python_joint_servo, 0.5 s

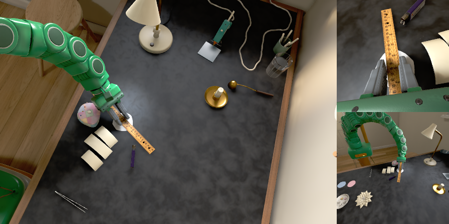R joints -29 19 -28 18 -24 18 -58, 584 467 21, 65 -34 -68, -46 -89 0, 25. Camera 738 135 1009, -1 39 -92, 95 30 12
arm.servo_j([-0.509, 0.338, -0.490, 0.308, -0.415, 0.320, -1.014])
arm.gripper.move(0.025)

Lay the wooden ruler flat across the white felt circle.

arm.servo_j([-0.510, 0.338, -0.489, 0.308, -0.414, 0.320, -1.015])
arm.gripper.move(0.037)
